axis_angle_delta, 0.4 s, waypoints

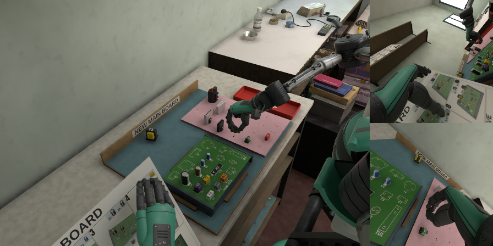R 448 -132 87, 7 -1 -100, 100 1 7, 5, tips 15 37 123, 24 56 125, 5 58 124, -10 42 57, -22 42 51. L 396 362 220, 74 -33 -59, -27 65 -71, 96, tips 15 12 123, 21 -106 124, 4 -106 125, -13 -107 122, -28 -104 102. Base. Camera 106 604 765, 48 -61 -63, -80 -60 -3

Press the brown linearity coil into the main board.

right position: -3.5 7.6 0.6; rotation: 0.02 0.71 0.71 0.4; gripper: 0.0; thumb: 0.1 1.5 -0.5; index: -0.1 -0.6 -0.2; middle: 0.0 -0.7 -0.3; ring: 0.0 0.1 -0.1; little: 0.0 0.0 0.0
left position: 0.0 0.0 0.0
base: 0.0 0.0 0.0
